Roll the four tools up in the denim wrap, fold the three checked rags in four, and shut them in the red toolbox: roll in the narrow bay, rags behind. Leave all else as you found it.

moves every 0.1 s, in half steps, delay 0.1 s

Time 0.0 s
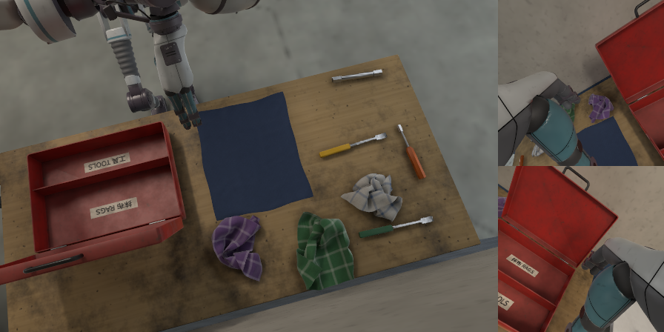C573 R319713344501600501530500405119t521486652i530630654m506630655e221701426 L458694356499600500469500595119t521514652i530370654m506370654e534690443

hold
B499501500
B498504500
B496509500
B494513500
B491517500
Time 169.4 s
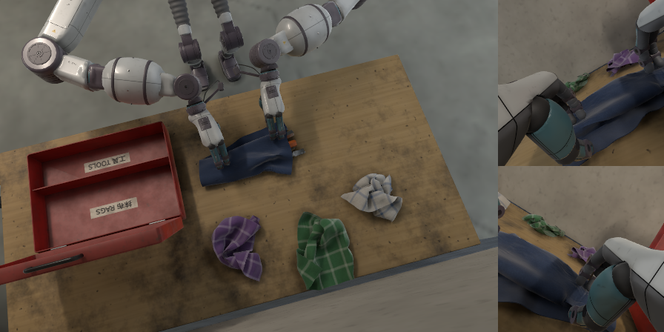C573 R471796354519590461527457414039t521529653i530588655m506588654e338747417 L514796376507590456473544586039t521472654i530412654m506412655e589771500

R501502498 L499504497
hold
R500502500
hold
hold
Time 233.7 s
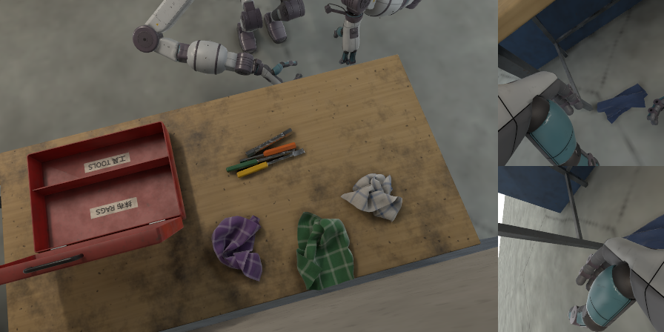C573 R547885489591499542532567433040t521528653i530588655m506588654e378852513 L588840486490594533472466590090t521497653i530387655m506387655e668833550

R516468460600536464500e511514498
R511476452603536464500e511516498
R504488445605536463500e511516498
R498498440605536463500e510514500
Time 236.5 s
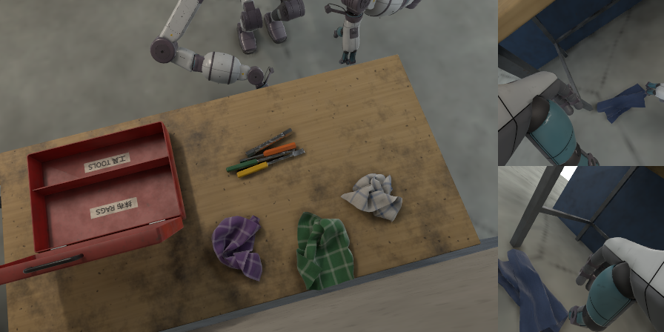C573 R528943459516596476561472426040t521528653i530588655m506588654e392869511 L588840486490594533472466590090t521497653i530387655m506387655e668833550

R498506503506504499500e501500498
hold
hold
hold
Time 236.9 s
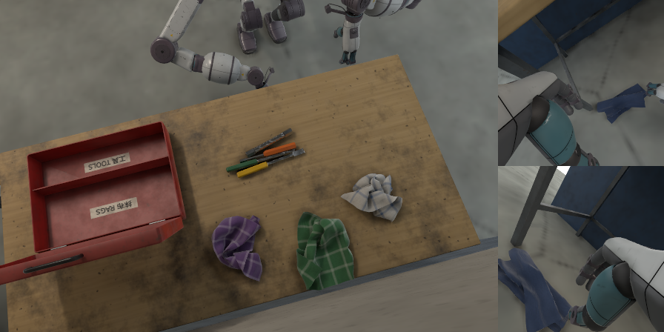C573 R528944460516597479559474424040t521528653i530588655m506588654e392869511 L588840486490594533472466590090t521497653i530387655m506387655e668833550

R501502498 L500510500i500498500m500501500e508498510
R503504499 L500524500497500498500t500497500i500502500m500504500e515492520
R503510499502502501500 L502546501492500497500t500493500i500506500m500507500e524482536
R503516499503502502500 L503566502489500498500t500490500i500510500m500510500e526492547
R501520498503502502500 L503584502488500496500t500489500i500510500m500511500e521512551
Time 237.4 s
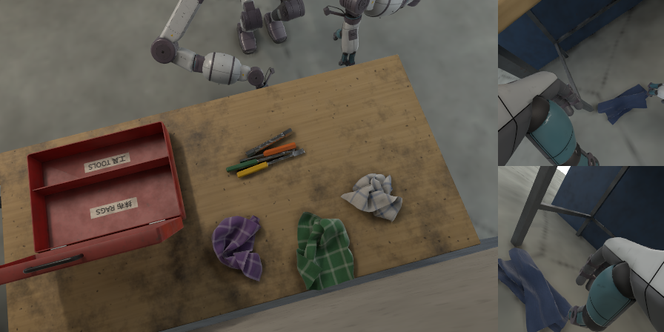C573 R528945460515597480559474423040t521528653i530588655m506588654e393870511 L588844485491595531472468590085t521494653i530389655m506390655e671831554

R501522498503502502500 L503596502485500497500t500490500i500510500m500511500
R501524498503502502500 L503600502483500496500t500491500i500510500m500511500
R504524498503502502500 L505602503483500496500t500491500i500510500m500511500
R504522498503502502500 L503602502483500496500t500491500i500506500m500506500
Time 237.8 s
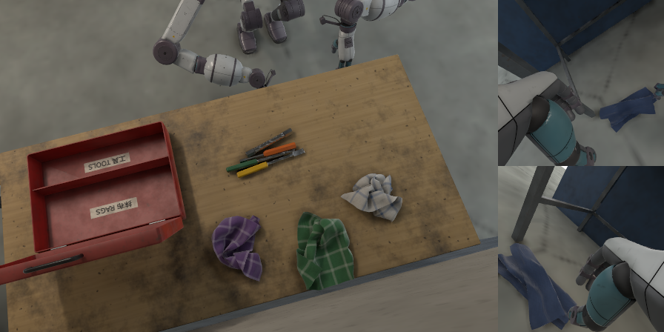C573 R528949460514597482558477422040t521528653i530588655m506588654e395872510 L589863485494597522471477593059t521482653i530402655m506404655e674836564

R504522498503502502500 L503602502483500496500t500498500i500506500m500504500e504536554
R501524498 L503602502483500496500t500497500i500505500e502534553
R503524499503502502500 L504602501483500496500t500499499i500503499e499536550
R503524499 L504602501485500497500t501491499i500506499m500503499e494538547
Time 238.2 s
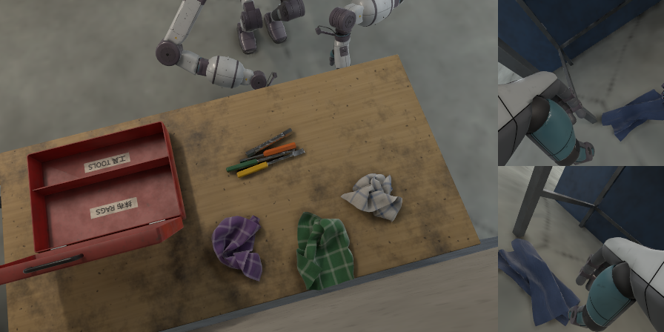C573 R529954459512598484557480421040t521528653i530588655m506588654e397874510 L590884485497599511470488595045t521476654i530410655m506411655e674844575

R504522498502502504500 L503602499485500497500t500498500i500501500m500501500e494536544
R504524498502502504500 L502602497487500498500t500497500i500503500m500501500e491536538
R505524496503502502500 L503602495489502498500t500502500i500498500m500499500e488536531
R504524498503502502500 L504604491494502498500e486538524
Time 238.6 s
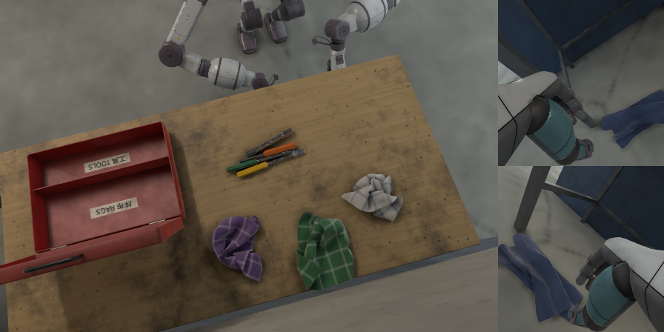C573 R530959459510599486557483419040t521528653i530588655m506588654e400876510 L591904485499600502471498596038t522471653i530413655m506413655e673852583

R504522498503502502500 L504602488494502498500e483536517
R505524496503502502500 L504602488496504499500e483534515
R505526496 L505602486496504499500e482534512
R504526498502502501500 L504602488496504499500e482534509
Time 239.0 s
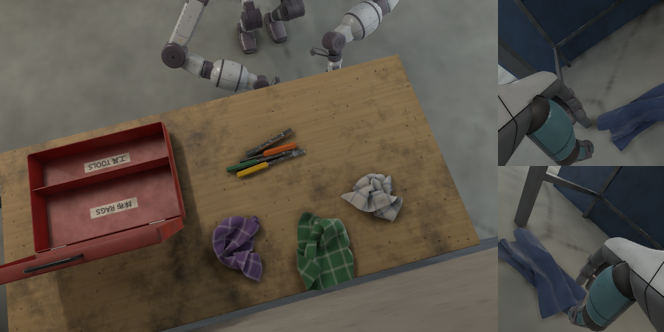C573 R531964458508599488556486418040t521528653i530588655m506588654e403878510 L592925482501600498473502596040t522472653i530412654m506412654e670859586

R504526498503502502500 L502602487496502499500e479536505
R507524497503502502500 L505600486496502499500e477538506
R505524496503502502500 L505602486496504499500e474540506
R504524498503502502500 L505602486493504500500e473538503
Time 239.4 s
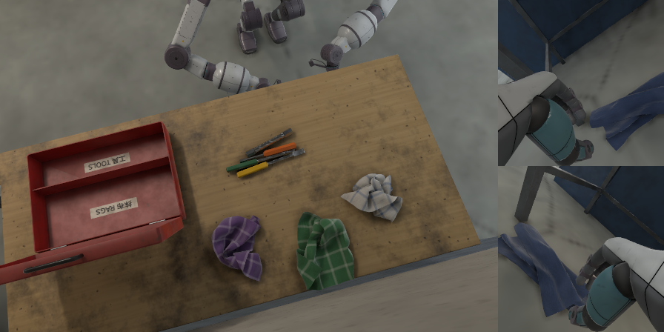C573 R532969458507599490555488417040t521528653i530588655m506588654e406880509 L593946480501600496475504597040t522472653i530412654m506412654e665866587

R504524498503502502500 L504600488e471538500
R506522499502502501500 L504592488496502499500e472536498
R504520498502502501500 L502578489e474532499
R501514498502502501500 L503556492496502499500e480524501
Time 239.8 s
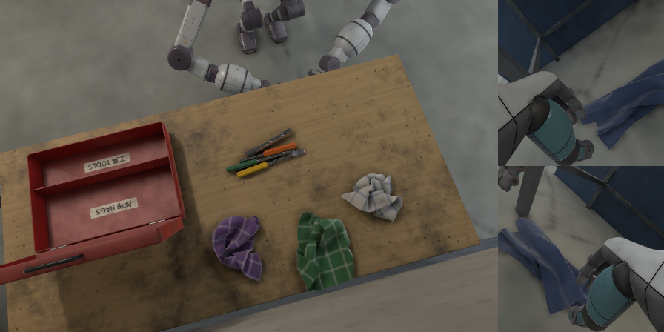C573 R533974458505600492554490416040t521528653i530588655m506588654e409882509 L593966477502600493477507597040t522472653i530412654m506412654e660874587

R501508498 L502534494
L501516498
hold
hold
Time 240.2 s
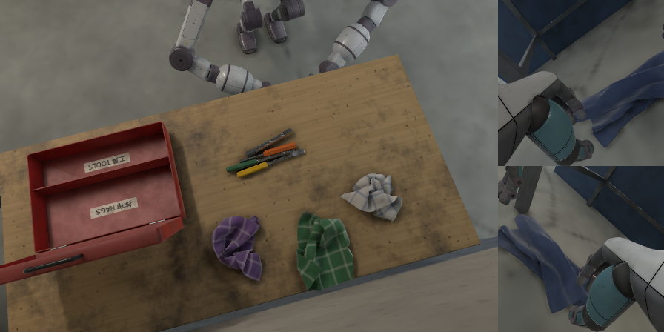C573 R533976457505600493553491416040t521528653i530588655m506588654e410883509 L594974476502600492478508597040t522472653i530412654m506412654e657877587

hold
R504504498500498500500t500501500i500498500m500499500
R508510496502496501500
R517518490502492501500i500499500
R525526485502488501500t500501500m500499500
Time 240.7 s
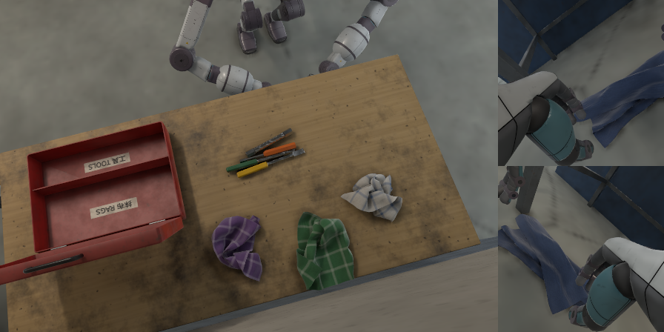C573 R534978457504600493555492417038t521528653i530586655m506587654e412883508 L594974476502600492478509597040t522472653i530412654m506412654e657877587

R530534482503484502500e536498469
R532538481503482502500e541496465
R529536483503484502500
R522536489503488502500
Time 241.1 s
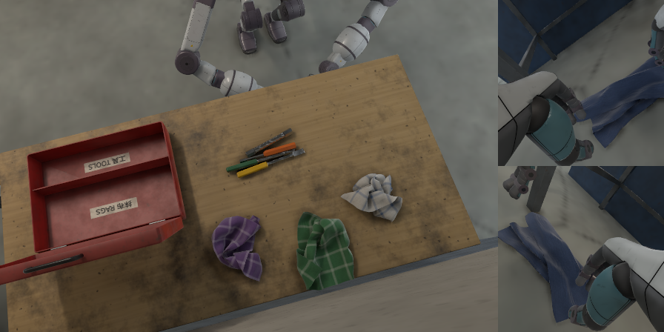C573 R539984454503600495563494422037t522529653i530587655m506587654e418883503 L594974476502600492478509597040t522472653i530412654m506412654e657877587

R513532492
R505530496
R502528501501498498500
R500528500
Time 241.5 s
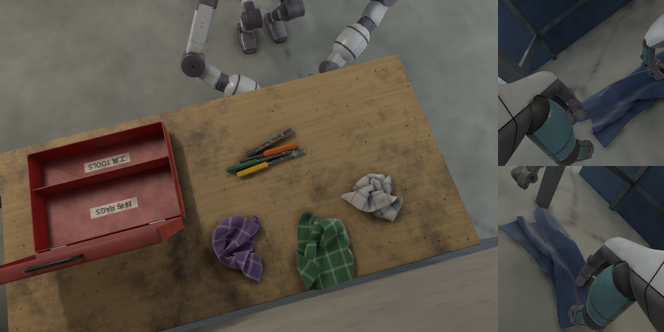C573 R543991452502600497567496426037t522529653i530587655m506587654e424885501 L594974476502600492478509597040t522472653i530412654m506412654e657877587

R500524500
R500522500
R501514498
R500510500
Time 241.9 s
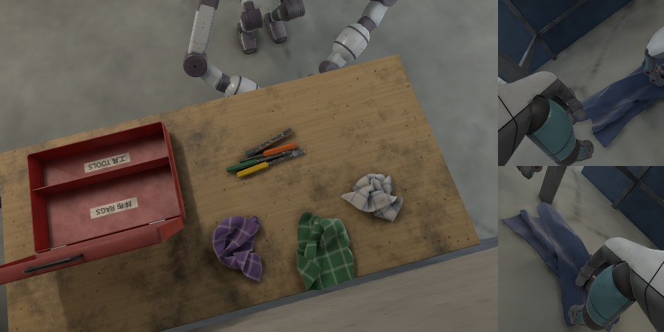C573 R543996452503600497568496427037t522529653i530587655m506587654e426887503 L594974476502600492478509597040t522472653i530412654m506412654e657877587

hold
hold
hold
R500502500
R500504500
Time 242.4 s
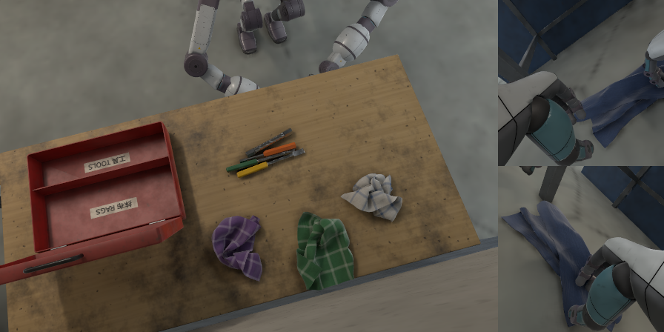C573 R543997452503600497568496426037t522529653i530587655m506587654e426887503 L594974476502600492478509597040t522472653i530412654m506412654e657877587

R500506500
R500506500
R500506500
R500506500
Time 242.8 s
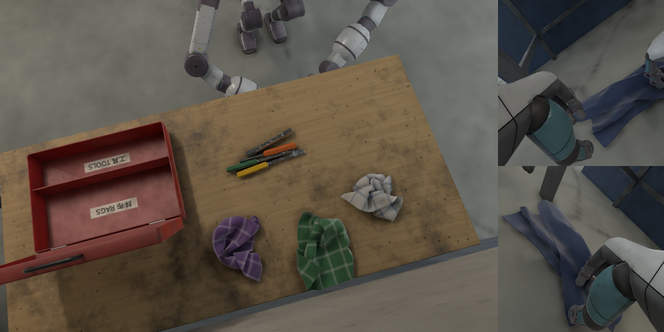C573 R543998452503600497568496427037t522529653i530587655m506586654e427888503 L594974476502600492478509597040t522472653i530412654m506412654e657877587

R498506499
hold
Rm500501501
hold
hold
Rt499500500
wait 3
Rt499501500i500498500m500498500
R501504498t499505500i500495500m500494500
R502504497i500494500
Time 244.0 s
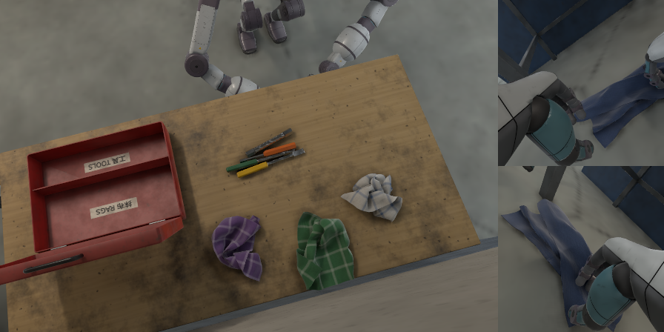C573 R543998452503600497568496426037t522529653i530586655m506587655e427888504 L594974476502600492478509597040t522472653i530412654m506412654e657877587

R502506497t500506500i500494500m500494500
R502504497t500506500i500494500m500494500
R503504495t500502500i500494500m500494500
R506504495i500494500m500494500
